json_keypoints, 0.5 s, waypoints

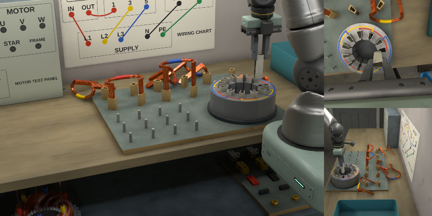R -22 -393 987, 0 0 -100, -100 3 0, 22. Base. Camera 739 982 1532, -28 -86 -42, -95 32 -2
{"arm": {"points": [-22.1, -393.2, 1107.0, -0.8, -393.9, 987.1, -42.9, -392.6, 987.0]}, "base": [0.0, 0.0, 0.000]}

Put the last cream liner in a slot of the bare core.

{"arm": {"points": [-37.8, -393.7, 1085.6, -17.6, -393.5, 965.6, -57.7, -394.0, 965.6]}}
